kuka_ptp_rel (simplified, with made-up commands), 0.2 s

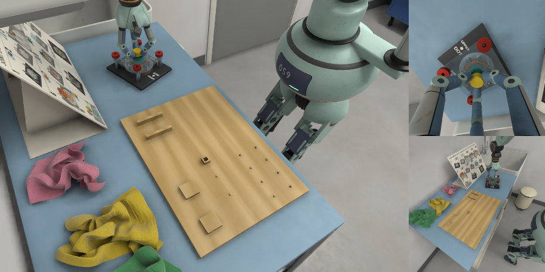R joints 28 40 90 5 44 14, 480 -261 73, 0 0 -100, 71 -70 0, 21, tips 0 -18 146, 16 9 146, -16 9 146. Torso joints 289. Base. Camera 739 479 606, -38 -52 -77, -85 53 6

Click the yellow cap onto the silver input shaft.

PTP_REL {A1 -0.03, A2 0.54, A3 -0.18, A4 0.03, A5 -0.33, A6 -0.01}
GRIP(5.5)
